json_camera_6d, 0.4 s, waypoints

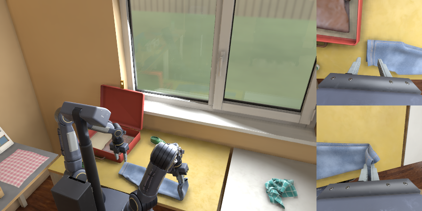R 130 428 1471, 26 87 43, 89 -3 -46, 8. L -234 338 1657, 7 86 51, 92 14 -37, 50. Base. Camera 1245, -3 -85 -52
{"right": {"position": [0.130, 0.428, 1.471], "rotation": [0.384, -0.498, 0.778, 0.887, -0.034, -0.460], "gripper": 0.008}, "left": {"position": [-0.234, 0.338, 1.657], "rotation": [0.383, -0.493, 0.781, 0.921, 0.136, -0.366], "gripper": 0.050}, "base": [0.000, 0.000, 0.000]}

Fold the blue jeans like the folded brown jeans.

{"right": {"position": [0.100, 0.432, 1.490], "rotation": [0.386, -0.493, 0.780, 0.861, -0.112, -0.496], "gripper": 0.004}, "left": {"position": [-0.234, 0.338, 1.656], "rotation": [0.396, -0.491, 0.776, 0.915, 0.140, -0.378], "gripper": 0.050}, "base": [0.000, 0.000, 0.000]}
